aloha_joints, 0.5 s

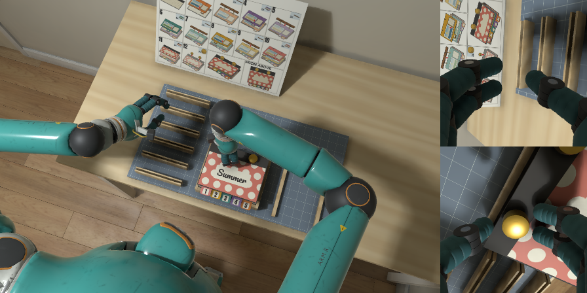R joints 87 38 -74 96 -96 87 44, 444 -41 903, 1 0 -100, -84 -54 0, 35, tips 0 -27 145, 12 25 146, -12 25 147. L joints 55 70 -52 137 36 -62 79, 467 147 976, 69 -33 -64, -69 -2 -73, 20, tips 0 19 146, 12 -18 147, -12 -18 147. Torso joints 479. Base. Camera 165 -121 1839, 29 10 -95, 31 -95 0
[0.968, 1.228, -0.904, 2.388, 0.628, -1.090, 1.380, 0.16, 0.000, 0.019, 0.146, 0.012, -0.018, 0.147, -0.012, -0.018, 0.147, 1.517, 0.655, -1.287, 1.678, -1.679, 1.511, 0.761, 0.27, 0.000, -0.027, 0.145, 0.012, 0.025, 0.146, -0.012, 0.025, 0.147, 0.479, 0.000, 0.000, 0.000]

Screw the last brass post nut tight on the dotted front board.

[0.967, 1.228, -0.904, 2.388, 0.628, -1.090, 1.380, 0.16, 0.000, 0.020, 0.146, 0.012, -0.018, 0.147, -0.012, -0.018, 0.147, 1.541, 0.664, -1.321, 1.687, -1.662, 1.484, -0.375, 0.28, 0.000, -0.028, 0.146, 0.012, 0.025, 0.146, -0.012, 0.027, 0.146, 0.479, 0.000, 0.000, 0.000]
